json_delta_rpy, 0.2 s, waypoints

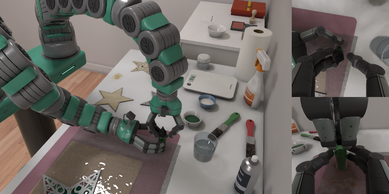R 726 -48 43, 96 24 -17, 24 -97 0, 28, tips 0 -23 146, 12 22 147, -12 22 147. L 733 -47 84, 0 0 -100, 97 24 0, 28, tips 0 23 146, 12 -22 147, -12 -22 147. Camera 965 -598 678, -38 70 -61, 88 48 0

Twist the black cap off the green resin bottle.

{"right": {"position": {"x": 0.1, "y": -0.1, "z": 0.1}, "grip": 0.14, "thumb": {"thumb_x": 0.0, "thumb_y": 6.0, "thumb_z": 0.0}, "index": {"index_x": 0.0, "index_y": -5.2, "index_z": 0.0}, "middle": {"middle_x": 0.0, "middle_y": -5.2, "middle_z": 0.0}}, "left": {"position": {"x": -0.2, "y": -0.7, "z": 0.6}, "grip": 0.14, "thumb": {"thumb_x": 0.0, "thumb_y": -5.3, "thumb_z": 0.0}, "index": {"index_x": 0.0, "index_y": 5.7, "index_z": 0.0}, "middle": {"middle_x": 0.0, "middle_y": 6.1, "middle_z": -0.1}}}
